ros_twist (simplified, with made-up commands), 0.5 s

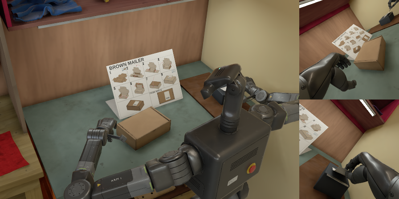R 414 -591 993, 68 -18 -71, 68 -18 71, 0, tips 15 41 123, 24 51 125, 6 53 124, -10 40 63, -21 39 56. L 492 177 992, 29 -30 -91, -63 65 -42, 52, tips 15 -13 124, 21 -80 125, 4 -80 125, -12 -81 122, -28 -83 109. Base. Camera -569 805 2097, 63 -50 -59, -61 -80 3

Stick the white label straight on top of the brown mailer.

right_twist: {linear: {x: -0.010, y: 0.076, z: 0.095}, angular: {x: 0.00, y: 0.00, z: 0.07}}
right_gripper: {position: 0.000}
right_thumb: {thumb_x: 0.000, thumb_y: 0.000, thumb_z: 0.000}
right_index: {index_x: 0.000, index_y: 0.000, index_z: 0.000}
right_middle: {middle_x: 0.000, middle_y: 0.000, middle_z: 0.000}
right_ring: {ring_x: 0.000, ring_y: 0.001, ring_z: -0.008}
right_little: {little_x: -0.002, little_y: 0.002, little_z: -0.005}
left_twist: {linear: {x: -0.002, y: 0.000, z: 0.001}, angular: {x: 0.00, y: 0.00, z: 0.00}}
left_gripper: {position: 0.052}
left_thumb: {thumb_x: 0.000, thumb_y: 0.000, thumb_z: 0.000}
left_index: {index_x: 0.000, index_y: 0.000, index_z: 0.000}
left_middle: {middle_x: 0.000, middle_y: 0.000, middle_z: 0.000}
left_ring: {ring_x: 0.000, ring_y: 0.000, ring_z: 0.000}
left_little: {little_x: 0.000, little_y: 0.000, little_z: 0.000}
cmd_vel: {linear: {x: 0.000, y: 0.000}, angular: {z: 0.000}}
